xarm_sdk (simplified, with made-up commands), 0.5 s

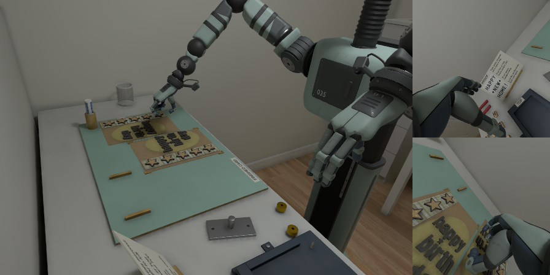R 516 -403 122, 0 0 -100, 100 0 0, 26, tips 13 13 91, 13 66 92, 5 37 62, -9 34 56. L 504 294 347, 0 0 -100, -100 0 0, 81, tips 13 10 103, 18 -89 104, 3 -89 105, -11 -90 102. Base. Camera 856 492 584, -44 -74 -50, -87 49 5
right.set_servo_cartesian([515.6, -403.4, 121.6, 179.9, -0.1, 90.1])
right.set_gripper_position(278)
right.move_thumb(13.0, 12.7, 90.7)
right.move_index(13.0, 66.4, 91.6)
right.move_middle(5.3, 36.9, 61.8)
right.move_ring(-8.6, 33.5, 55.5)
left.set_servo_cartesian([504.3, 294.5, 346.8, 179.9, 0.0, -90.0])
left.set_gripper_position(850)
left.move_thumb(12.6, 10.3, 103.3)
left.move_index(17.7, -89.0, 104.3)
left.move_middle(3.4, -89.5, 105.3)
left.move_ring(-10.6, -90.1, 102.1)
base.move(0.0, 0.0, 0.0)

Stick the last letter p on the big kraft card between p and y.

finish()
